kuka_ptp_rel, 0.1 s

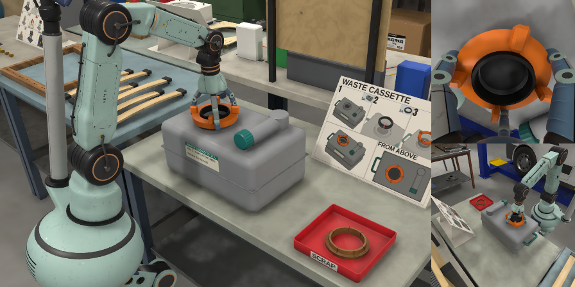R joints -10 -1 109 -2 60 68, 386 63 973, 1 0 -100, 54 -84 1, 142, tips 0 -81 146, 71 37 146, -66 42 147. Torso joints 154. Base. Camera -276 -1124 1670, 42 75 -51, 85 -52 -7

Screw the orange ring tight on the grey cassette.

GRIP(133.3)
SET_thumb({thumb_x 1.0, thumb_y -28.0, thumb_z -6.0})
SET_index({index_x 37.2, index_y 24.9, index_z -5.0})
SET_middle({middle_x -37.9, middle_y 17.2, middle_z -5.0})
